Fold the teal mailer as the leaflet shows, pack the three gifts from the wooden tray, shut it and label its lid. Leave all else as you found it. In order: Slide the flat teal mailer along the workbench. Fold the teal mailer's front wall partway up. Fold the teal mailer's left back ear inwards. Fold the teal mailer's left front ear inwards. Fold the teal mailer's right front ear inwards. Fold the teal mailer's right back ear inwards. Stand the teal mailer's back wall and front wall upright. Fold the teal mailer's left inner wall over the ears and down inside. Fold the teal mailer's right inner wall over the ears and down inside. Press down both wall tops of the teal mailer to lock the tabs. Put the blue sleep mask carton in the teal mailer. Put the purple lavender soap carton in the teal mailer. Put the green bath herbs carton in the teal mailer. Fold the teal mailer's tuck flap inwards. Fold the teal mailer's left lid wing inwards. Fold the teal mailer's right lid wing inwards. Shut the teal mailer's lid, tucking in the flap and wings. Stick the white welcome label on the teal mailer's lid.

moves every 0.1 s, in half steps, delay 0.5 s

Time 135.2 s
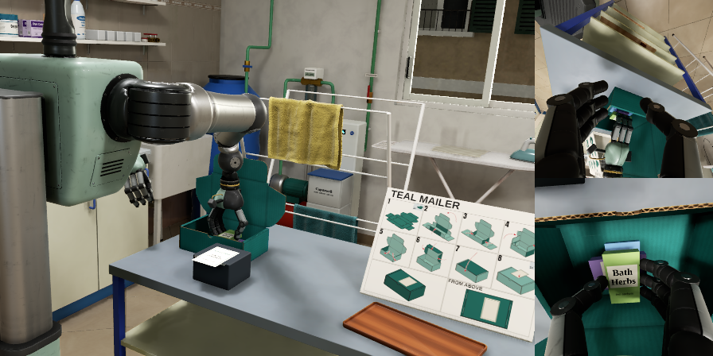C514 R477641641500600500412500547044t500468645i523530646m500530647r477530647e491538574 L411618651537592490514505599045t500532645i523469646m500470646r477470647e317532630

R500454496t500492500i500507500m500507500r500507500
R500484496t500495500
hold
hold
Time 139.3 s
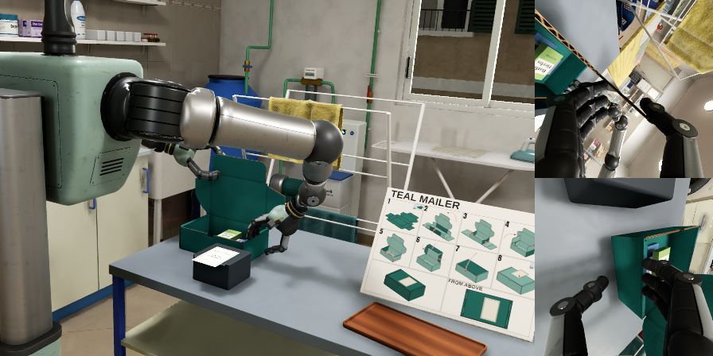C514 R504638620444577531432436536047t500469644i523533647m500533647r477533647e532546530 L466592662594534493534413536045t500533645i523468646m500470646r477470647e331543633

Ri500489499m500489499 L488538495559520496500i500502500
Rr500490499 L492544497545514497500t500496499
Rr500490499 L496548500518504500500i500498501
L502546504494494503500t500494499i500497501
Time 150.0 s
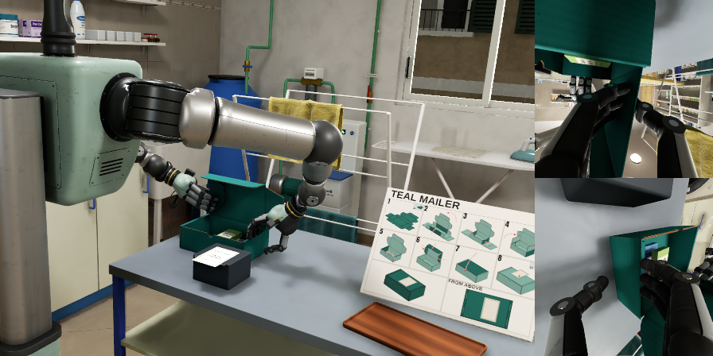C514 R504638620443576532433435535044t500469644i523530646m500530646r477530646e533546530 L464623664588543480522500597006t500515643i523499646m500492645r477484645e345561630

Lt500509500i500487500m500486501r500488501
Lt500514500i500482500m500483501r500483501
Lt500517500i500480500m500481500r500480500
Lt500510500i500482500m500489500r500483499
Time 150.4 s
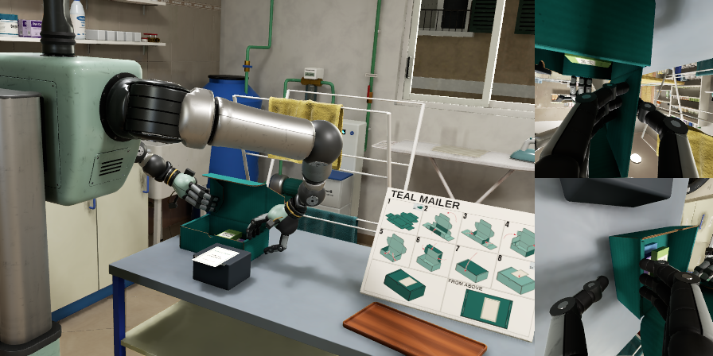C514 R504638620443576532433435535044t500469644i523530646m500530646r477530646e533546530 L464623664588543480522500597012t500519644i523497646m500490645r477482645e345561630

Rm500491500r500493500 Lt500503500m500495500r500489499
Ri500489500 Lt500498500r500494500
L500500500r500502501
Ri500489499m500491499 L496500502m500501500r500507501
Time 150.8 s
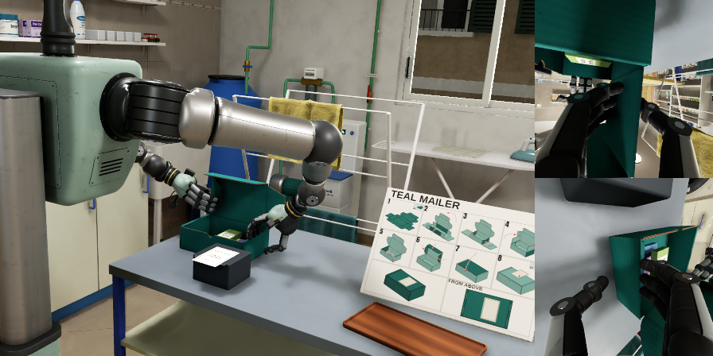C514 R504638620443576532433435535044t500469644i523530646m500530646r477530646e532546530 L464623664588543480522500597034t500528644i523485646m500477646r477469646e345561630

L494500503i500499501r500509501
L489500505r500508500
L483500508r500508500
Rm500490499r500491499 L474500513r500508500
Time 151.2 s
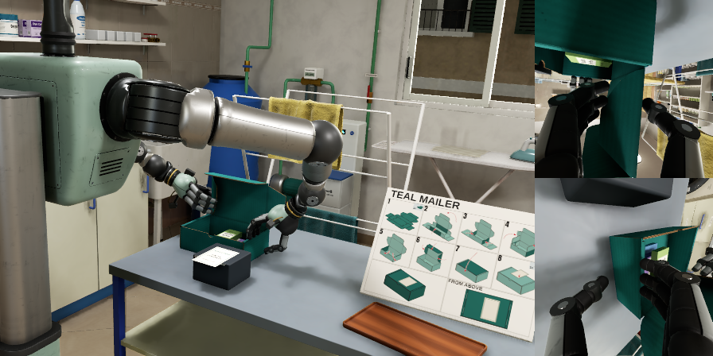C514 R504638620444576532433435536045t500469644i523531647m500531647r477531647e533547530 L464623664588543480522500597048t500534645i523470646m500469646r477456646e345561630

Ri500488498 L466500517i500501500r500503500
Rm500490498 L458500520495496506500t500494499i500503499m500502500r500505499
L450498515482488516500t500491499i500505499m500504500r500505499
L451494505469480529500t500491498i500505499r500505499
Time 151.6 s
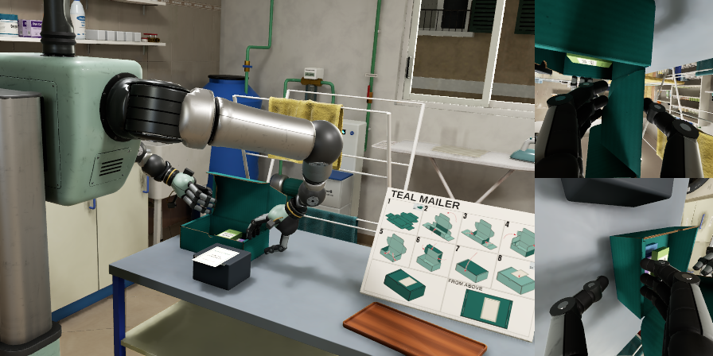C514 R504638620444576532433435536045t500469644i523531647m500531647r477531647e533547530 L462623665588543480522500597046t500533645i523469647m500470646r477461647e343560630

Ri500488498r500491499 L452494495458474538500t500502501i500498500m500498500r500508500
Rm500490499 L457498487449468543500r500509500
Ri500488498r500492499 L470506479447464543500r500508500
L481514470447460541500r500507499e509484507
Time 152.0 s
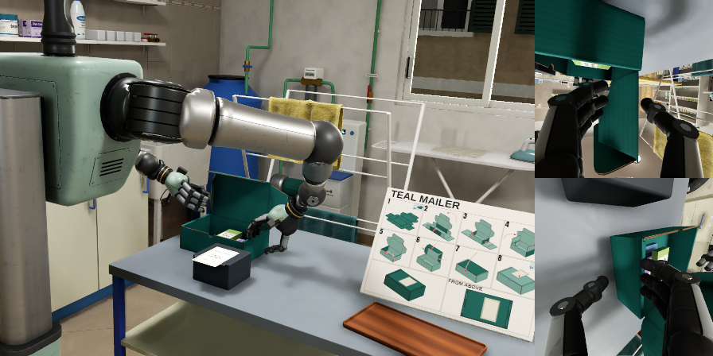C514 R504638620444576532433435536045t500469644i523531647m500531647r477531647e533547530 L455623668587545480520503598044t500532644i523470647m500470646r477461647e338558631

L492522463448458539500r500501500e518494504
L496524461450456537500r500499500
L498524460450456537500r500497500
L498528464452458533500r500498500
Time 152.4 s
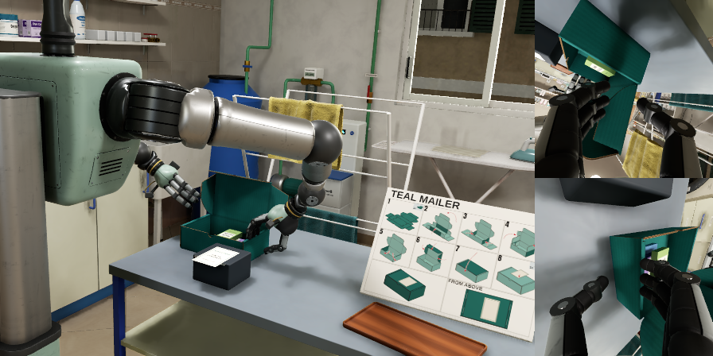C514 R504638621444576532433435536044t500469644i523531646m500530646r477530646e533547530 L444622667576562481493537593042t500530645i523471646m500470646r477468647e334553632

L499532472463466526500
L500536480474478519500
Rr500493499 L501538490
L500534496
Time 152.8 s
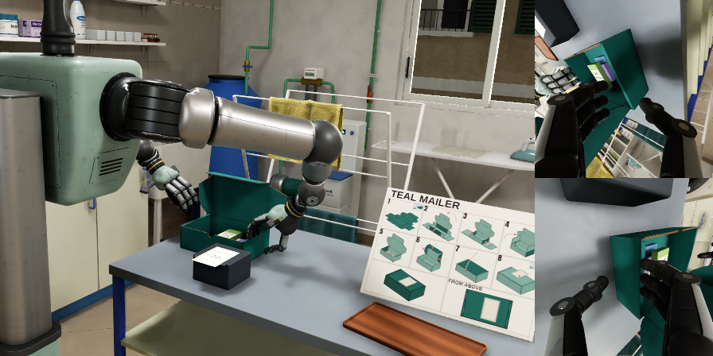C514 R504638620444576532433435536044t500469644i523531646m500531646r477530646e533546530 L441627659563574477453560565045t500532645i523470646m500469646r477471646e337553632

L500524500500500500500
L500516502
Ri500487499r500493500 Lm500502500
Lr500503501
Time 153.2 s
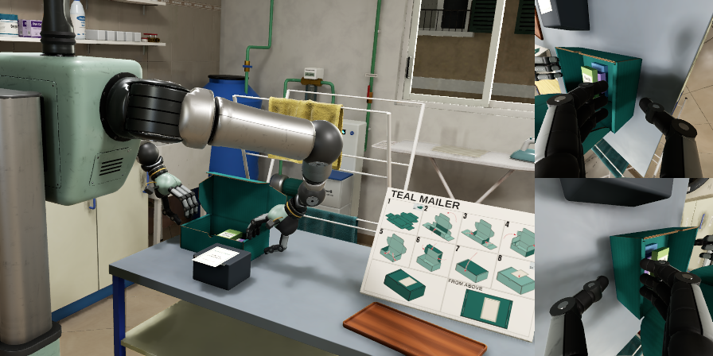C514 R504638620444576532433435536044t500469644i523531646m500531646r477530646e533546530 L441634653555579471431562537045t500532645i523470646m500469646r477470646e342557632

Li500503501r500504501
Lm500504501r500505501
Ri500487498 L500506498i500504500r500506500
Rm500490499 L502492498502502504500i500505500m500505500
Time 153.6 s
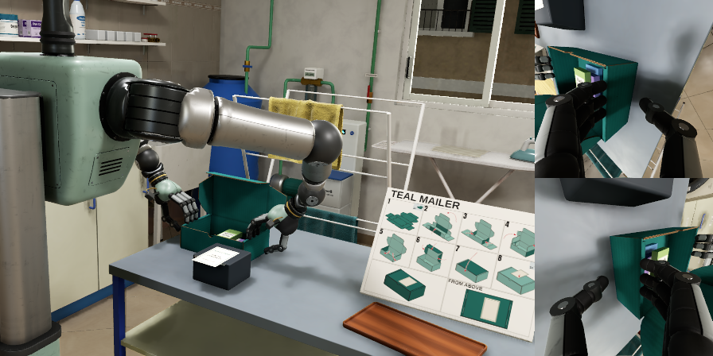C514 R504638620444576532433435536044t500469644i523531646m500531646r477530646e532547530 L441637653556578471432563537047t500532645i523467646m500467646r477467646e343558631

R499532490 L502478502506508501500r500506499
L499468510519518488500
Ri500486498 L494464519535530476500i500499500m500499500r500499500
L491470527546538467500
L490476533550542461500r500497500
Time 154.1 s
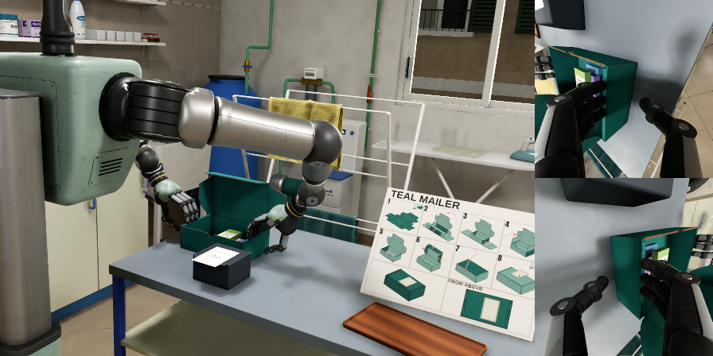C514 R504638620444576532433435536045t500469644i523531647m500531647r477531647e532547530 L441637653556578471432563537046t500532645i523468647m500468647r477468647e343558631

L492482535553544457500
Rm500489499 L500484538555544459500m500499500
L511484545558542462500
L525480549560540462500
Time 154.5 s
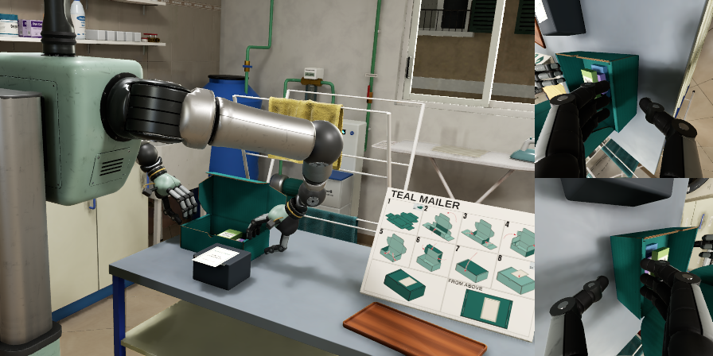C514 R504638620444576532433435536045t500469644i523531647m500531647r477531647e532547530 L440631656560576475447561559043t500532645i523471647m500471647r477472647e336555631

L533484546560538462500
L541488532552532467500
Ri500485497 L550494501528518479500
L552498481507508487500
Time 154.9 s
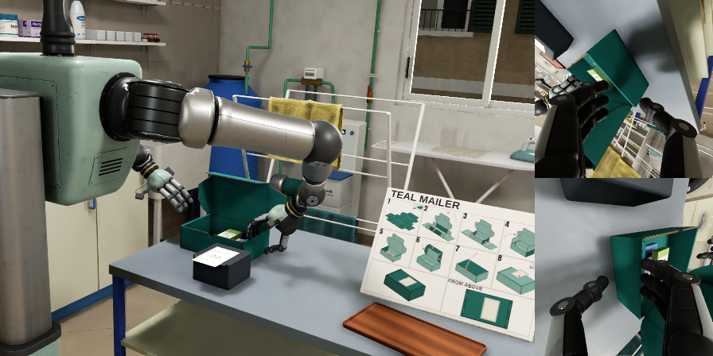C514 R504638621444576532433435536045t500469644i523531647m500531647r477531647e532547530 L440626665575564481489541591044t500532645i523470647m500470647r477470647e331555630

L546504481499506490500
L535504490499506492500
L519502496498504496500
hold
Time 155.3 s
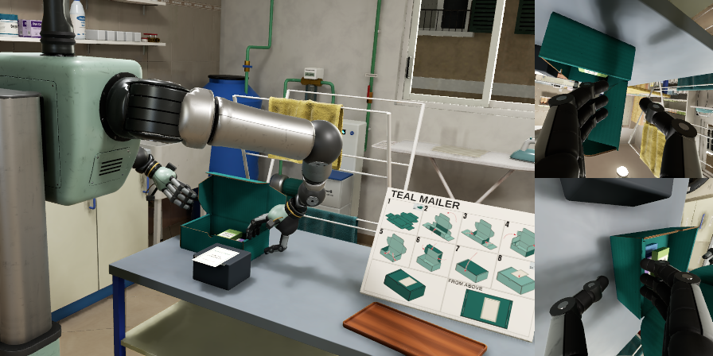C514 R504638621444576532433435536045t500469644i523531647m500531647r477531647e532547530 L448623673585550482520501598045t500532645i523470647m500470647r477470647e337557631

hold
L510500497t500498500i500502500m500501500r500501500
L519502494t500495500i500505500m500505500r500504500
L521502490500498500500i500506500r500505500
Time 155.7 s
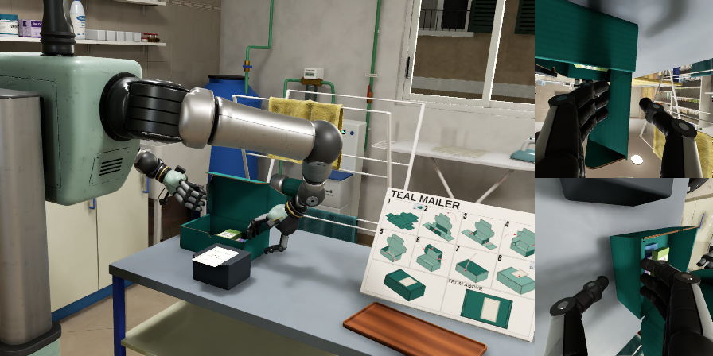C514 R504638621444576532433435536045t500469644i523531646m500531647r477531647e532547530 L456623669587544478525499597045t500532645i523470647m500470647r477470646e343559631

L519500490t500495500i500506500m500505500r500505500
L515500492t500494500i500506500m500505500r500504500
Rm500489498 L513500493t500494500i500506500m500505500r500499500
L511500495t500495500i500506500m500505500
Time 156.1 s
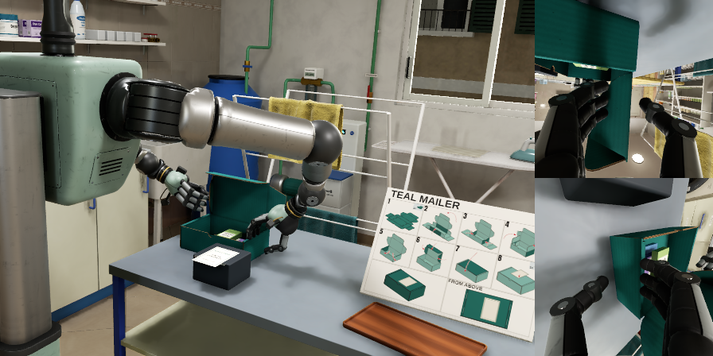C514 R504638621444576532433435536044t500469644i523531646m500531647r477530647e532547530 L458623669587544478525500597044t500531645i523471647m500470647r477470646e345560631

L511500495t500499500i500506500m500505500
Ri500485498m500490499 L511500495t500501500i500506500m500505500
L510500497i500506500m500505500
R499534488 L510500497i500506500m500505500
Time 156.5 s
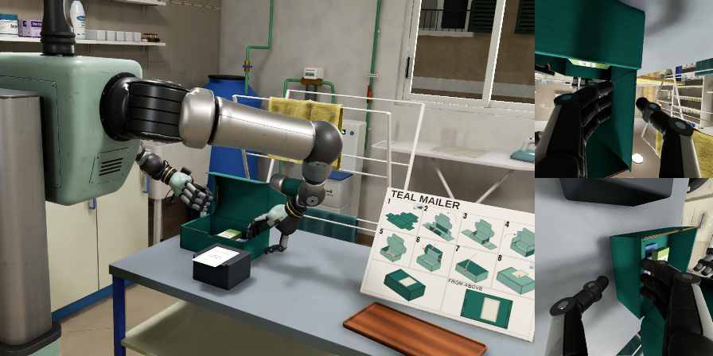C514 R504638621444576532433435536044t500469644i523531646m500531647r477530647e532547530 L461623667587543478524500597032t500525645i523478647m500476647r477475646e345560631

L508500499i500506500m500505500
L508500499i500506500m500500499
L508500499i500506500m500499500
L508500497t500498499i500501499m500501500
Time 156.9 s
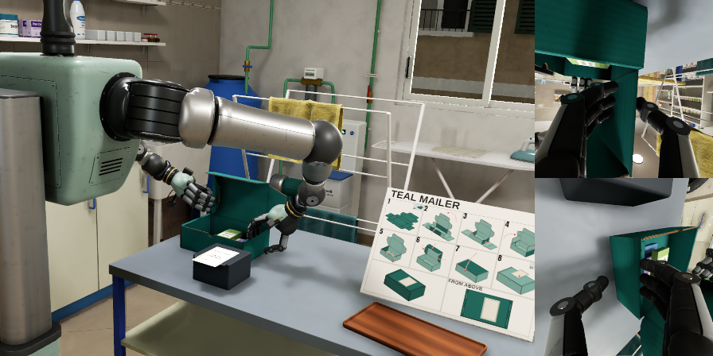C514 R504638621444576532433435536044t500469644i523530646m500530646r477530646e532547530 L463623666587544478524500597025t500524645i523485647m500482647r477473646e347561630

L508500499t500493498i500502499m500504500r500502500
L506500499i500501499
L506500499m500504499
L506500497t500495498i500502499m500505498r500503499
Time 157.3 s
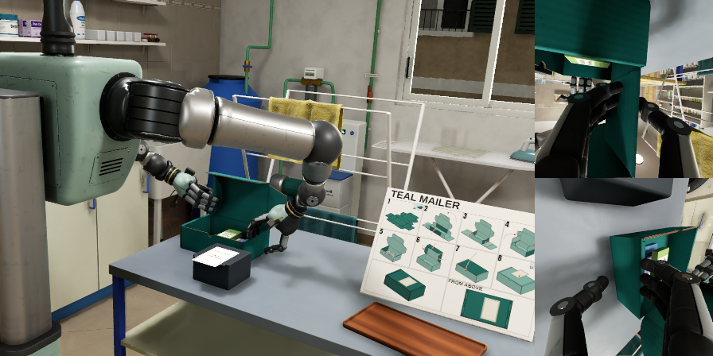C514 R504638621444576532433435536044t500469644i523531647m500531646r477530647e532547530 L464623666587544478524500597022t500525645i523491647m500485646r477473646e348561630

Rr500494500 Lt500495499i500502499m500506498
L504502496t500494498i500503499r500503499
Lt500494499
Rr500494499 Lt500494498i500503499m500506498r500502500
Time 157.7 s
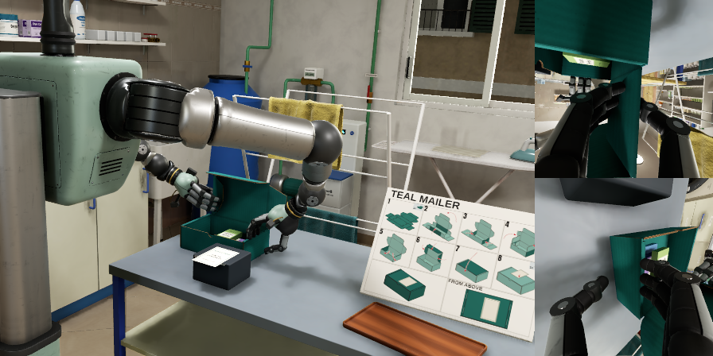C514 R504638621443576532433435536044t500469644i523531647m500531646r477530647e532547530 L465623666587544478524500597018t500521644i523493646m500486647r477474646e348561630

Rm500490499 L502500498t500493498i500504499m500506498r500503500
Lt500493498i500504498m500507498
Lt500492498i500505498m500507498r500503500
Lt500492498i500505498m500508498r500503500
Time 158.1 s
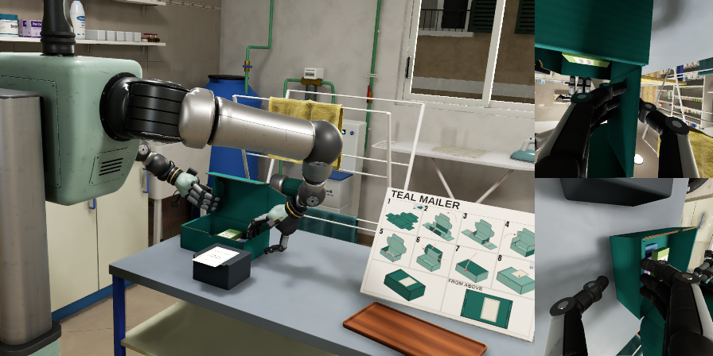C514 R504638621443576532433435536044t500469644i523531647m500531646r477531647e532547530 L466623665587544478524500597014t500519643i523495646m500487646r477477645e349561630

Lt500492497i500506497m500508497r500503499
Rr500494500 Lt500492497i500507497m500509496r500503499
Lt500492497i500507497r500503499
Lm500508497
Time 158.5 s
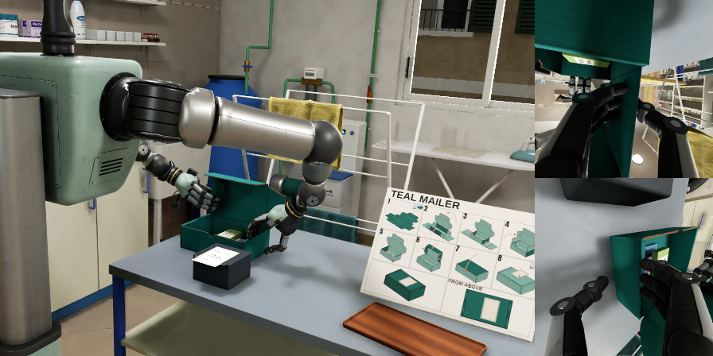C514 R504638621443576532433435536045t500469644i523531647m500531646r477530646e532547530 L466623665587544478524500597009t500516643i523496645m500489646r477480645e348561630

Lt500490497i500507498m500509497r500502500
Lt500489496i500508497m500510496r500503500
Ri500484497 Lt500488495i500509496r500503499
Lt500486495i500510495m500512495r500504499
